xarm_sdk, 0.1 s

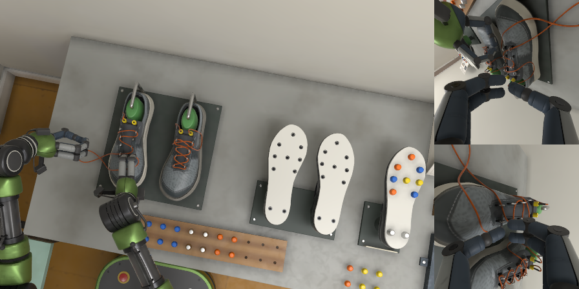R 574 77 101, 80 20 -56, 56 8 83, 4, tips 0 -11 129, 12 10 130, -12 9 130. L 593 188 171, 26 -78 -57, 49 61 -62, 4, tips 0 11 130, 12 -10 131, -12 -9 131. Base. Camera 489 -206 1452, 13 4 -99, 19 -98 -1
right.set_servo_cartesian([573.6, 76.8, 101.2, 124.1, -2.7, 102.1])
right.set_gripper_position(24)
right.move_thumb(0.0, -11.0, 129.4)
right.move_index(11.5, 9.9, 130.3)
right.move_middle(-11.5, 9.4, 130.3)
left.set_servo_cartesian([593.4, 188.1, 170.8, -132.5, 32.6, 172.1])
left.set_gripper_position(24)
left.move_thumb(0.0, 11.1, 129.8)
left.move_index(11.5, -9.8, 130.9)
left.move_middle(-11.5, -9.2, 130.8)
base.move(0.0, 0.0, 0.0)

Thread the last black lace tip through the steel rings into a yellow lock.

right.set_servo_cartesian([573.8, 79.6, 101.9, 122.1, 15.7, 121.3])
right.set_gripper_position(25)
right.move_thumb(0.0, -11.3, 129.3)
right.move_index(11.5, 9.7, 130.3)
right.move_middle(-11.5, 8.9, 130.3)
left.set_servo_cartesian([593.2, 188.1, 170.9, -132.5, 32.6, 172.1])
left.move_thumb(0.0, 11.0, 129.8)
left.move_index(11.5, -9.5, 130.7)
left.move_middle(-11.5, -9.1, 130.9)
